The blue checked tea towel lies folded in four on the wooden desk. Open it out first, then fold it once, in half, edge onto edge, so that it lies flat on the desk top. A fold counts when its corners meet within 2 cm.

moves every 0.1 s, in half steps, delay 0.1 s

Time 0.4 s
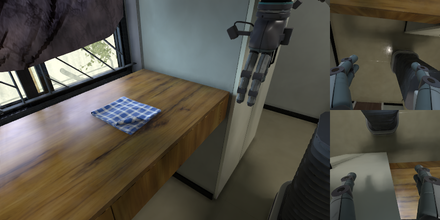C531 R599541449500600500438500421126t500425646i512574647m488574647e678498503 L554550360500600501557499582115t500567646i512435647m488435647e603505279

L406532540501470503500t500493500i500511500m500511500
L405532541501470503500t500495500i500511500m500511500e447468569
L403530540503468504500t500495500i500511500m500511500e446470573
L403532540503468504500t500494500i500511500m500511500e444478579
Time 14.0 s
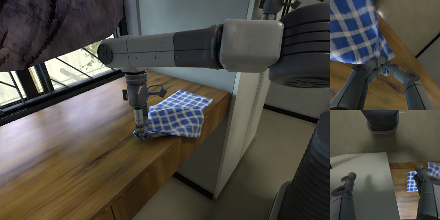C531 R599541449500600500438500421126t500425646i512574647m488574647e678497503 L482591370503598480506480402000t500507646i512495647m488495648e558520327

hold
L503496499
hold
hold
hold
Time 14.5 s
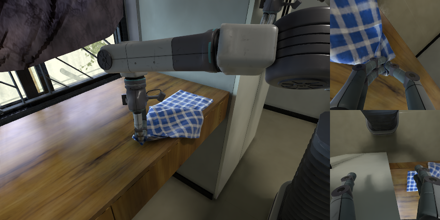C531 R599541449500600500438500421126t500425646i512574647m488574647e678497503 L482593369503598479508479403000t500507646i512495647m488495648e558520328

L504494500
L506492501
L507492499
hold
hold
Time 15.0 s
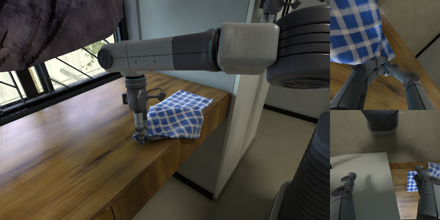C531 R599541449500600500438500421126t500425646i512574647m488574647e678497503 L482593369503598479508479403000t500507646i512495647m488495648e558520328

hold
L500494500t500494497i500503498m500505497
L497492501501500503500t500513502i500485502m500486502
L498490499t500536502i500464502m500461502
L502484496t500550500i500449500m500454501
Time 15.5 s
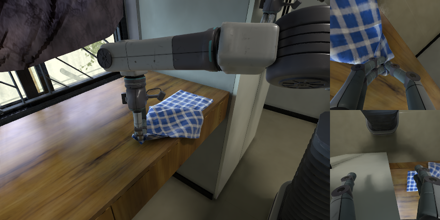C531 R599541449500600500438500421126t500425646i512574647m488574647e678497503 L482592369502598479508479403004t500511647i512489648m488491648e558520328

L505468496i500459498
L505450496t500524497m500474496
L508430498500504500500m500486497
L513422498499508502500i500496499
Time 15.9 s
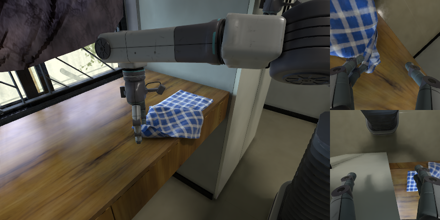C531 R599541449500600500438500421126t500425646i512574647m488574647e678497503 L482585368502598479508479402094t500557646i512445647m488447648e559518327

L521438500500520504500t500501499
L526468503499530506500
L528486504498536508500e511496467
L529490505500536509500
